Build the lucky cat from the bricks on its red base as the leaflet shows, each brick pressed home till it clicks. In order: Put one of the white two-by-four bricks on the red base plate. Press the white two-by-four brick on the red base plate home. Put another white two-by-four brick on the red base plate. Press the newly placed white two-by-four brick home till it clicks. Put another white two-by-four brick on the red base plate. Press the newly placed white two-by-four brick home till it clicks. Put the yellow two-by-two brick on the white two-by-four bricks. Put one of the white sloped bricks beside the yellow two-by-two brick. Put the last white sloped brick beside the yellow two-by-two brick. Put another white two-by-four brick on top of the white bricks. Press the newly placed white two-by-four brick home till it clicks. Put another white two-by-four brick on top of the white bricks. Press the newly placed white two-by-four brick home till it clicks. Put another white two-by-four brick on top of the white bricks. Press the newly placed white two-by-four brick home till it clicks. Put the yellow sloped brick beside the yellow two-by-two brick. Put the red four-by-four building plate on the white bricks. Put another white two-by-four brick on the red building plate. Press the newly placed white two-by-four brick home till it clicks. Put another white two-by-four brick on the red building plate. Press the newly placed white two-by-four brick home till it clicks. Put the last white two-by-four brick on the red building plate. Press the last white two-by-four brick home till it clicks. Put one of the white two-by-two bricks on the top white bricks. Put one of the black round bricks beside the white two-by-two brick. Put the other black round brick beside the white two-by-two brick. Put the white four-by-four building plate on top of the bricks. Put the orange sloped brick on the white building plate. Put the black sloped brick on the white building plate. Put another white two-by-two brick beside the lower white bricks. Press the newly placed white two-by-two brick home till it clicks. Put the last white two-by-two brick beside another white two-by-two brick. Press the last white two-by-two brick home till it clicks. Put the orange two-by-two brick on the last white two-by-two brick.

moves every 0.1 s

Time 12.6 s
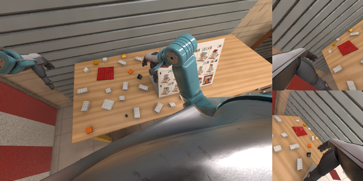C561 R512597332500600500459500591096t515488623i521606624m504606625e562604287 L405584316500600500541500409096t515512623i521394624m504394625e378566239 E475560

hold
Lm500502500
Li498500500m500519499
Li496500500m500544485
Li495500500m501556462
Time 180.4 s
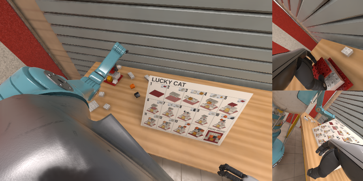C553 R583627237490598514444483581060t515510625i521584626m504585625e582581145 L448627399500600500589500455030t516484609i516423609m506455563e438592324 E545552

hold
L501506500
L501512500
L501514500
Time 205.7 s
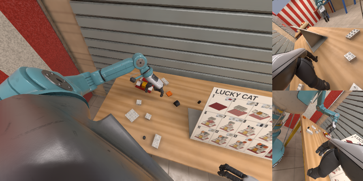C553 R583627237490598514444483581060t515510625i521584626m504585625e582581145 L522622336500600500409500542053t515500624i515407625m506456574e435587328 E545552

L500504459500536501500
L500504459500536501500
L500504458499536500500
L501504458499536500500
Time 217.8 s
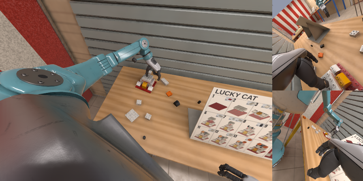C553 R583627237490598514444483581060t515510625i521584626m504585625e582581145 L524622373500600500413500549046t515495625i515411626m506456574e454573340 E545552

L511493504500492500500t500491500i500511500
L518495507500484500500t500491500
L523500509500476500500t500493500
L527505510500469500500t500498500
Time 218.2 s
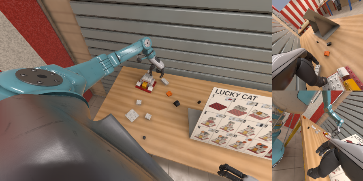C553 R583627237490598514444483581060t515510625i521584626m504585625e582581145 L531620376500600500404500528032t515486625i515422626m506456574e456573340 E545552

L529509510501466500500t500499500
L530511511501465500500i500503500
L530513511501466500500t500496499i501507499m500500499
L528515511501469499500t500499500i501500500m500500501
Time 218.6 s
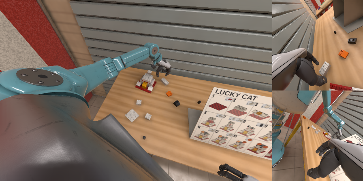C553 R583627237490598514444483581060t515510625i521584626m504585625e582581145 L544624380499600500402499479029t515484625i515425625m506456574e461576338 E545552

L525516509501473499500i500498500
L518516506501482500500t500501500m500500501
L511515504501492500500
L504510502500497500500
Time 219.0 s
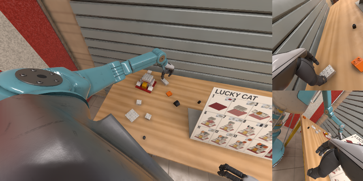C553 R583627237490598514444483581060t515510625i521584626m504585625e582581145 L552631383500600500412500453029t515484625i515423625m506456575e470578335 E545552

hold
hold
L500500500
L500501500
L500507500501500500500
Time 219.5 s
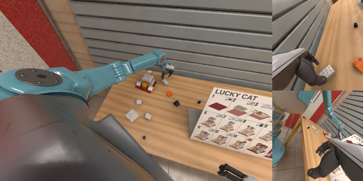C553 R583627237490598514444483581060t515510625i521584626m504585625e582581145 L552632383500600500412500452029t515484624i515423625m506456575e470578334 E545552

L499514500501499500500
L499518500
L499519500
L500517500
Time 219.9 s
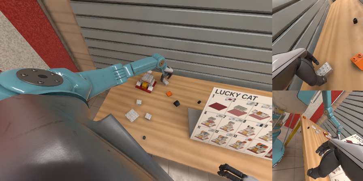C553 R583627237490598514444483581060t515510625i521584626m504585625e582581145 L552639383500600501412500452029t515484624i515423625m506456575e472580333 E545552

L500513500
L500507500
hold
hold
Lt500496500i500503500
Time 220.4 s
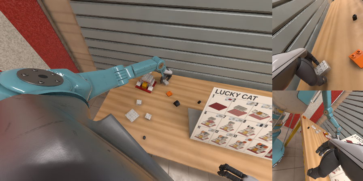C553 R583627237490598514444483581060t515510625i521584626m504585625e582581145 L552642383500600501412500452029t515484624i515423625m506456575e473580332 E545552

Lt500491500i500508500
Lt500487500i500512500
Lt500488500i500512500
Lt500489500i501511500
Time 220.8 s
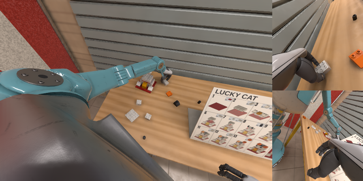C553 R583627237490598514444483581060t515510625i521584626m504585625e582581145 L552642384500600501412500452015t515474625i515432626m506456575e473580332 E545552

Lt500498499i501503499m500500499
L500501500t500494497i501507497m500500497
Lt501493497i501509497
L500499500t501489497i501511497m500500497
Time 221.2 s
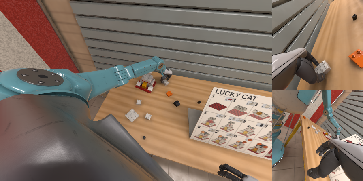C553 R583627237490598514444483581060t515510625i521584626m504585625e582581145 L552642383500600501412500452015t515475624i515433625m507456572e473580332 E545552

L500490500m500500497e495496505
L500479500m500500497
L499467500m500500497
L495458501500499500500
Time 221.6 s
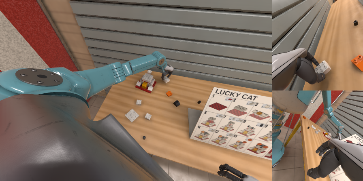C553 R583627237490598514444483581060t515510625i521584626m504585625e582581145 L551632383500600501413500452015t515475624i515433625m507456569e469578334 E545552

L485451501500494500500m500500497
L472450501499487500500
L456460502499478500500
L445475503499471500500m500500497
